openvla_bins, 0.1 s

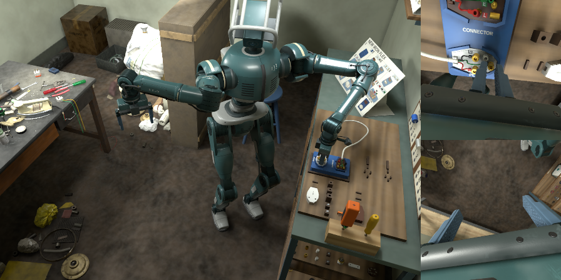R -296 -68 1386, 0 72 69, 94 -25 25, 110. L 516 95 1592, 1 73 68, -42 62 -66, 15. Base. Camera 1253, 0 -72 -69

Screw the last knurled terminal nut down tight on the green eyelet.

128 128 128 128 128 128 255 128 128 128 127 94 97 36 128 128 128
